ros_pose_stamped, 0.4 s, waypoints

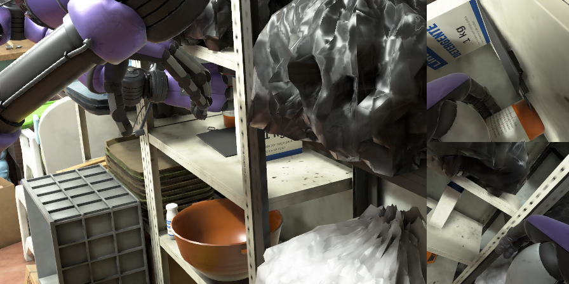R 544 -172 219, 16 -4 -99, 95 -28 17, 126, tips 26 6 218, 37 157 219, 7 159 219, -22 159 213, -48 166 187. L 953 313 93, 84 50 -21, -51 86 0, 88, tips 29 -25 218, 36 -140 219, 7 -138 219, -22 -139 213, -48 -138 192. Camera 58 -1507 614, 39 87 -31, 90 -43 -7
right_pose: {position: {x: 0.5440, y: -0.1717, z: 0.2191}, orientation: {x: 0.798, y: 0.597, z: 0.055, w: 0.065}}
right_gripper: {position: 0.1258}
right_thumb: {thumb_x: 0.0264, thumb_y: 0.0058, thumb_z: 0.2176}
right_index: {index_x: 0.0366, index_y: 0.1566, index_z: 0.2195}
right_middle: {middle_x: 0.0070, middle_y: 0.1591, middle_z: 0.2192}
right_ring: {ring_x: -0.0218, ring_y: 0.1594, ring_z: 0.2128}
right_little: {little_x: -0.0483, little_y: 0.1664, little_z: 0.1872}
left_pose: {position: {x: 0.9526, y: 0.3131, z: 0.0928}, orientation: {x: -0.203, y: 0.750, z: 0.165, w: 0.607}}
left_gripper: {position: 0.0882}
left_thumb: {thumb_x: 0.0288, thumb_y: -0.0246, thumb_z: 0.2176}
left_index: {index_x: 0.0364, index_y: -0.1396, index_z: 0.2192}
left_middle: {middle_x: 0.0068, middle_y: -0.1383, middle_z: 0.2194}
left_ring: {ring_x: -0.0225, ring_y: -0.1385, ring_z: 0.2127}
left_little: {little_x: -0.0479, little_y: -0.1384, little_z: 0.1915}

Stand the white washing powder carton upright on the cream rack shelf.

right_pose: {position: {x: 0.5633, y: -0.1400, z: 0.2103}, orientation: {x: 0.858, y: 0.485, z: 0.109, w: 0.128}}
right_gripper: {position: 0.1092}
right_thumb: {thumb_x: 0.0264, thumb_y: 0.0169, thumb_z: 0.2177}
right_index: {index_x: 0.0366, index_y: 0.1487, index_z: 0.2195}
right_middle: {middle_x: 0.0071, middle_y: 0.1507, middle_z: 0.2192}
right_ring: {ring_x: -0.0218, ring_y: 0.1515, ring_z: 0.2128}
right_little: {little_x: -0.0485, little_y: 0.1557, little_z: 0.1913}
left_pose: {position: {x: 0.9306, y: 0.3005, z: 0.0966}, orientation: {x: -0.197, y: 0.752, z: 0.159, w: 0.609}}
left_gripper: {position: 0.1184}
left_thumb: {thumb_x: 0.0268, thumb_y: -0.0096, thumb_z: 0.2176}
left_index: {index_x: 0.0364, index_y: -0.1536, index_z: 0.2192}
left_middle: {middle_x: 0.0068, middle_y: -0.1553, middle_z: 0.2194}
left_ring: {ring_x: -0.0215, ring_y: -0.1556, ring_z: 0.2127}
left_little: {little_x: -0.0479, little_y: -0.1570, little_z: 0.1905}
